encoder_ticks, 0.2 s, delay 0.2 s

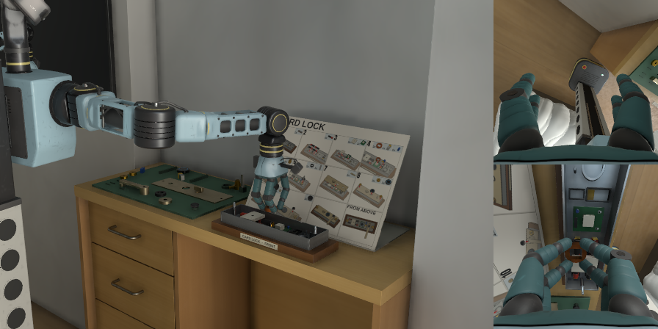R joints 94 108 -97 85 -91 86 -18, 286 -650 82, 1 0 -100, -100 9 -1, 10, tips 19 -13 131, 19 13 130, -19 13 131, -19 -13 130. L joints 126 86 -93 134 -64 111 -14, 299 300 257, 0 0 -100, 39 -92 0, 112, tips 19 66 131, 19 -66 131, -19 -66 131, -19 66 131. Torso joints 652. Base. Camera -998 -1408 613, 81 52 -27, 54 -84 0
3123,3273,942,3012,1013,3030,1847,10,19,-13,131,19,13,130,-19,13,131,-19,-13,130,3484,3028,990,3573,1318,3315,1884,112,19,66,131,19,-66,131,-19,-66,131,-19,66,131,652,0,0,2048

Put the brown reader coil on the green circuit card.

3150,3271,902,2909,1009,3011,1748,0,19,-11,130,19,10,130,-19,9,130,-19,-10,130,3483,3029,990,3575,1317,3314,1884,112,19,66,131,19,-66,131,-19,-66,131,-19,66,131,653,0,0,2048
